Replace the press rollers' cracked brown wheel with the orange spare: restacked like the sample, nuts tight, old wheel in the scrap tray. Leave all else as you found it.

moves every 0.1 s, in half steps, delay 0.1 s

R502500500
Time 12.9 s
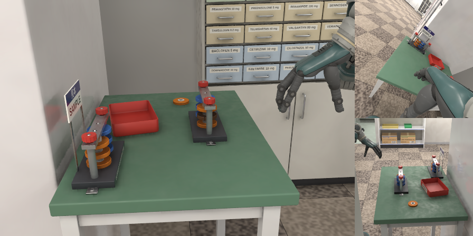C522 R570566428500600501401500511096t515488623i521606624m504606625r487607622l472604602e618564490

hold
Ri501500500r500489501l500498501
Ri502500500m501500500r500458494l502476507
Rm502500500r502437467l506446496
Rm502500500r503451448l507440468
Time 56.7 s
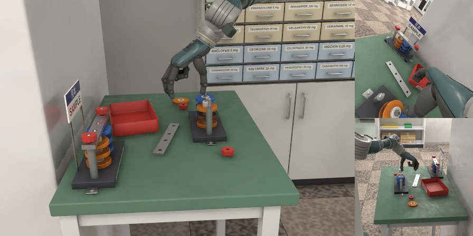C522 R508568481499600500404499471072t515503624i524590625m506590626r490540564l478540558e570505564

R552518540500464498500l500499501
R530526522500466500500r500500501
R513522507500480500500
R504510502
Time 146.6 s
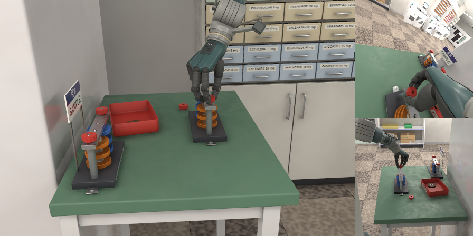C522 R517570462500600500433500426028t515521625i524563625m506565625r490542556l478542551e558490552

R496502456t501504499i500504500m500503500
R483500461t501504499i500507500m500506500r500499501l500499501
R468498475t499502499i500509500m500508500r500497503
R463498495t497501499r500498506l501498505e488486481
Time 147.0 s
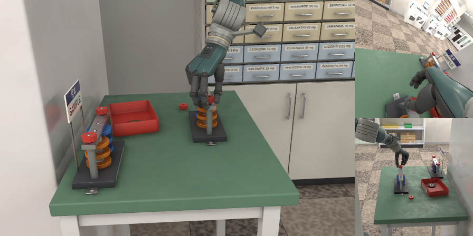C522 R514570454500600500433500426038t519519625i524571625m506571625r490541557l478541552e554491546

R465498513t496501499l501499503
R478500530t494499499r500500503l501499505
R493500541t492497500r500500502l500499504
R515502539t493493501r500500502l500499504
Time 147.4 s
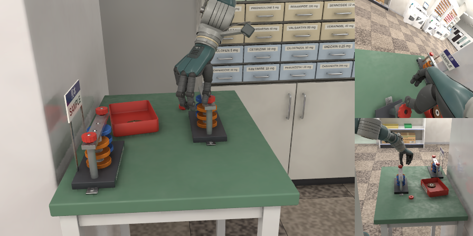C522 R509569457499600500433500426033t517526623i524574625m506575625r490540562l479540557e555488547

R535504529t496490502r500500502l500500502
R543504508t500489502r500500502
R541500487t502491501r500500502
R527498468t504495500
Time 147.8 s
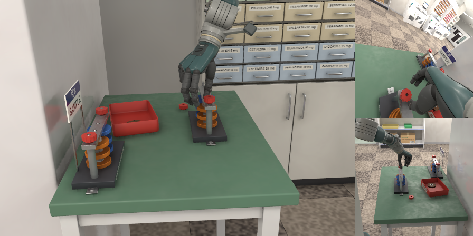C522 R515570463499600500433500426043t510516624i524574625m506575625r490540565l478539559e558490552

R511500459t504499500
R489502463t504502500
R474500472t504506500e484494471
R465500489t501510500e488488481
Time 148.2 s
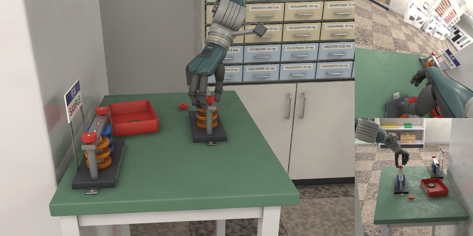C522 R515570455500600500433500426051t518509625i524574625m506575625r490540566l478539559e554491546

R462500507t498512500e496488494
R470500529t494510500e503488508
R485502541t491505499
R508502544t490499500
